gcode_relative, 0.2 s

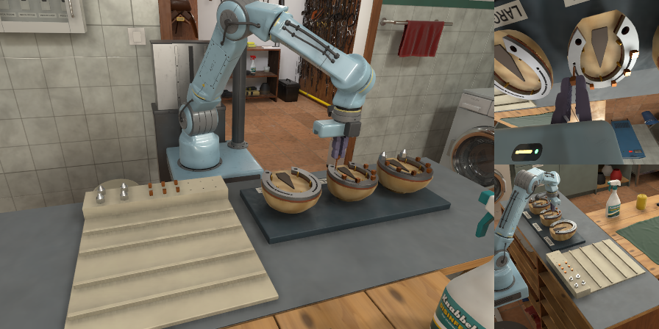R 512 281 157, 0 0 -100, -1 100 0, 8. Base. Camera 1159 -196 486, -85 30 -44, 31 95 3

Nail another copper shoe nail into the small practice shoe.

G91 G1 X-0.7 Y-0.8 Z-2.5 A0.4 B-0.1 C0.0 S0.0
